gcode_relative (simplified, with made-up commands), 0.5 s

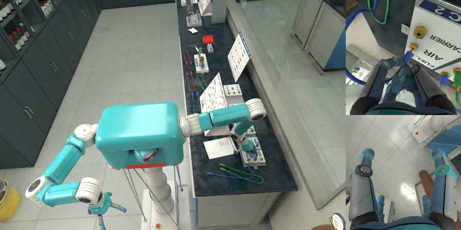R 401 -120 1290, 0 0 -100, 0 100 0, 126, tips 0 -73 123, 72 0 123, 0 72 123, -72 0 123. L -26 676 938, 36 61 -71, -35 -62 -71, 0, tips 0 -17 96, 10 0 123, 0 17 69, -6 0 122. Base. Camera 731 227 2226, -67 -5 -74, 3 100 -8

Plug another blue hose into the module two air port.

T2 G91 G1 X-0.2 Y-0.4 Z-2.7
